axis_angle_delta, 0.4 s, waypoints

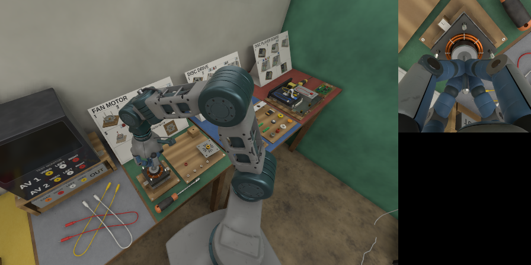R 438 172 957, -1 2 -100, -31 95 3, 1, tips 0 -9 157, 10 0 158, 0 11 158, -10 0 157. Base. Camera 13 134 1563, 62 -24 -75, -37 -93 0

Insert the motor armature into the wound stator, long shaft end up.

position: 0.0 -0.1 -0.8; gripper: 0.0; thumb: 0.0 2.2 -1.4; index: -3.5 0.0 -2.6; middle: 0.0 -3.5 -2.8; ring: 3.2 0.0 -2.5
